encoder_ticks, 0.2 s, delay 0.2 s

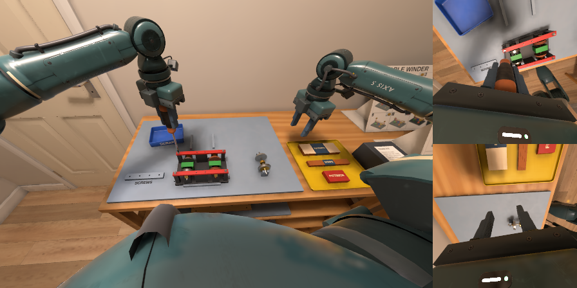R joints 79 83 -74 107 -90 96 -61, 388 -430 159, 0 0 -100, -100 8 0, 50. L joints 97 11 -84 80 96 -99 23, 477 2 224, -1 1 -100, -73 -69 0, 29. Torso joints 389. Base. Head -18 47. Camera 104 -25 497, 65 -21 -73, -31 -95 0
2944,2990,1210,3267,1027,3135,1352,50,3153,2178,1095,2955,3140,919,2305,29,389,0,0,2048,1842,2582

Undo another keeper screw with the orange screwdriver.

2944,2988,1210,3265,1026,3135,1352,50,3163,2183,1074,2960,3152,938,2912,0,389,0,0,2048,1844,2582
